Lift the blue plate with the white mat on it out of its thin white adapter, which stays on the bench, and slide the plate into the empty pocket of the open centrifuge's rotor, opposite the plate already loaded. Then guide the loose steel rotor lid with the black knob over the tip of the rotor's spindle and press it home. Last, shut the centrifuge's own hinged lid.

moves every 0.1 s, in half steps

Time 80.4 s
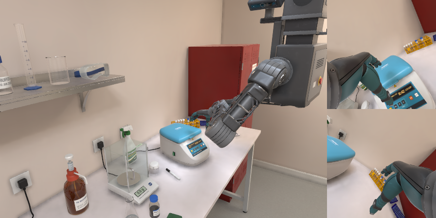C518 R607640647469593521423462552096t515488623i524606624m506606625r490540566e730605609 L556633577476594525565534432096t515512623i522396625m504394625r487393622e557596460

hold
hold
hold
hold
hold
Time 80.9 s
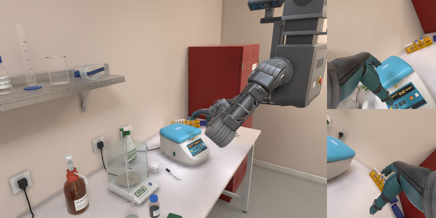C518 R607640647469593521423462552096t515488623i524606624m506606625r490540566e730605609 L556632577476594524565534432096t515512623i522396625m504394625r487393622e557596459

hold
hold
hold
hold
hold
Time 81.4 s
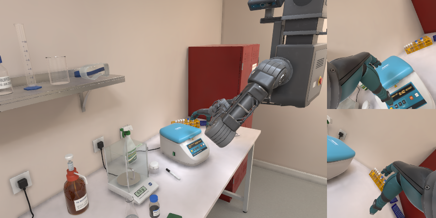C518 R607640647469593521423462552096t515488623i524606624m506606625r490540566e730605609 L556632577476594524565534432096t515512623i522396625m504394625r487393622e557596459

done
